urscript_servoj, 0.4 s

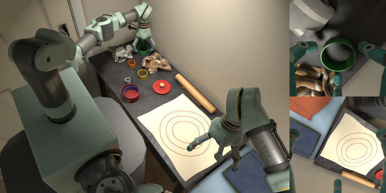R joints 100 52 -78 124 -120 129 119, 387 -233 1092, 0 0 -100, 0 100 0, 142, tips 0 -82 147, 71 41 147, -71 41 147. L joints 76 42 -76 33 -130 101 21, 598 510 876, 0 0 -100, 49 87 0, 82, tips 0 49 147, 43 -24 147, -42 -25 147. Torso joints 389. Base. Camera 32 -342 1732, 34 50 -80, 84 -55 2
servoj([1.7387, 0.9091, -1.3593, 2.1727, -2.0910, 2.2434, 2.0734]) # right
rq_move(0) # right
set_thumb([0.000, -0.082, 0.147]) # right
set_index([0.071, 0.041, 0.147]) # right
set_middle([-0.071, 0.041, 0.147]) # right
servoj([1.3295, 0.7251, -1.3337, 0.5813, -2.2756, 1.7578, 0.3609]) # left
rq_move(107) # left
set_thumb([0.000, 0.049, 0.147]) # left
set_index([0.043, -0.024, 0.147]) # left
set_middle([-0.042, -0.025, 0.147]) # left
set_torso([0.389])
set_base([0.000, 0.000, 0.0000])

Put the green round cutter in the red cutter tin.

servoj([1.3196, 0.7184, -1.3294, 0.5695, -2.2727, 1.7434, 0.3619]) # left
rq_move(104) # left
set_thumb([0.000, 0.050, 0.147]) # left
set_index([0.043, -0.025, 0.147]) # left
set_middle([-0.043, -0.025, 0.147]) # left
set_base([0.000, 0.000, 0.0001])
